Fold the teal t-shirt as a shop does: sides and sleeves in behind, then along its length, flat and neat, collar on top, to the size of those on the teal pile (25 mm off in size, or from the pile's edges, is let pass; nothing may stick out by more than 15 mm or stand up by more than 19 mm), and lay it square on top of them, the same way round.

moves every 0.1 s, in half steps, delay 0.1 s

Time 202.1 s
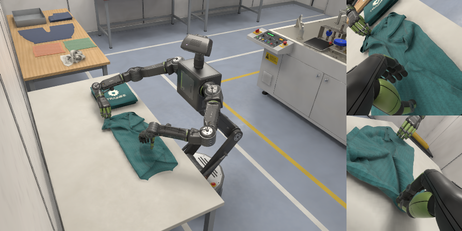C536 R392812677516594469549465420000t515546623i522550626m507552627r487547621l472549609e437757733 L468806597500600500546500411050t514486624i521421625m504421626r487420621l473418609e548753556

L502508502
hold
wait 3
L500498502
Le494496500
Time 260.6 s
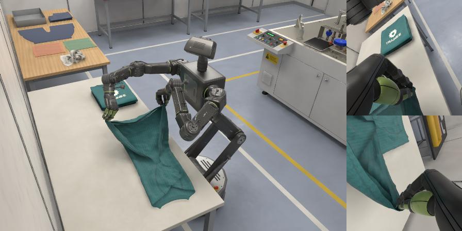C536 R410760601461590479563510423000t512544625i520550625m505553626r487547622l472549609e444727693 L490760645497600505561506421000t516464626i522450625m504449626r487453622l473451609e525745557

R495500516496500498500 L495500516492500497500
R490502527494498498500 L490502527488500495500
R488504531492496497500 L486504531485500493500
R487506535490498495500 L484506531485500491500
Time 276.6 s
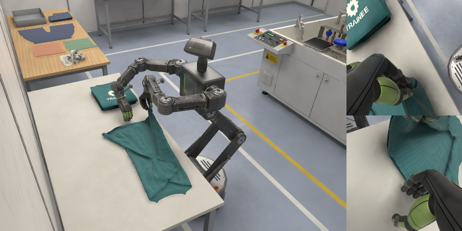C536 R423809675488599511567516428049t515516624i521579625m504580625r487581622l472582609e445746750 L464790672520591464554460426000t516464626i522451625m504449626r487453622l473451609e493735599

R477454490486506499500 L492500499500490498500
R475458484486506503500i500501500 L490502499502490498500
R474466476486506505500 L490502499502488500500
R471474466488506507500 L490502497500488500500
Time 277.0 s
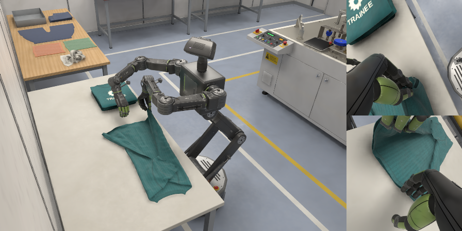C536 R418800672488599500564508423050t515515624i521579625m504580625r487581622l472582609e445744751 L462791672524591467558459430000t516464626i522451625m504449626r487453622l473451609e493735600

R473480460490506507500 L488504497500488500500
R473482460492504507500 L488504497500490500500
R475484458492504507500 L488504497500490500500
R475486458492504507500 L488506497502490500500
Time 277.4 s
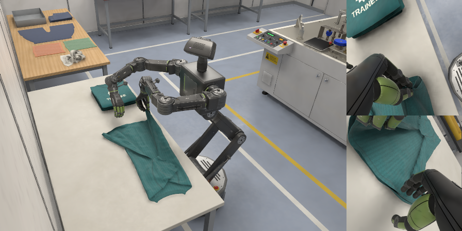C536 R411796663483598494560505420050t515514624i521579625m504580625r487581622l472582609e443744746 L459792672527591469564459435000t516464626i522451625m504449626r487453622l473451609e492736601

R475488458493504509500 L486506497502490500500
R477490456491506509500 L486508495500490500500
R476494454491506509500 L484510495500488500500
R477498456493508509500 L483512493502486500500
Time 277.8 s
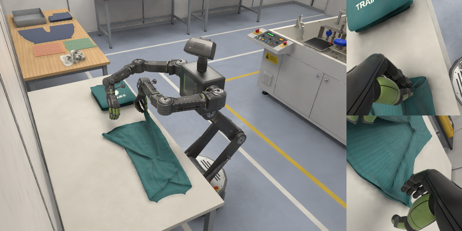C536 R405794654478597489557503418050t515514624i521579625m504580625r487581622l472582609e441744740 L455794671530591471569459440000t516464626i522451625m504449626r487453622l473451609e492737602

R478500453493508509500 L483514493502486500500
R480502453493506509500 L481518493502488500500
R480504453493508509500 L479522494500488500500
R480506453493508511500 L479524492500486500500
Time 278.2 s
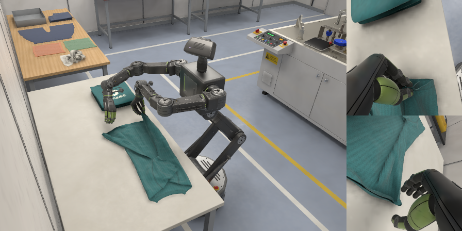C536 R399795643471595485552502415050t515514624i521579625m504580625r487581622l472582609e440745732 L451798670533591476574459447000t516464626i522451625m504449626r487453622l473451609e492739602

R487510455491508511500 L479530492502484498500
R491514459491508511500 L477536490502482498500
R494526468493506509500 L479540492502482498500
R496536476496502506500 L481540491502484496500e501540516
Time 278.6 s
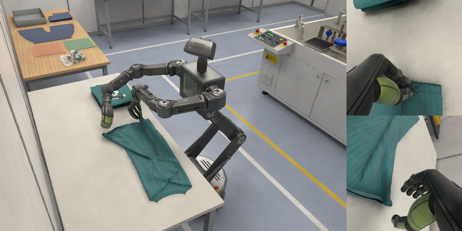C536 R396798634464591481547500412050t515514624i521579625m504580625r487581622l472582609e440748726 L446806668537591481580458457000t516464626i522451625m504449626r487453622l473451609e492744604

R501536486498500504500 L488532495500488496500
R503526492 L496522496500492498500
L500510498
R502500500500500502500
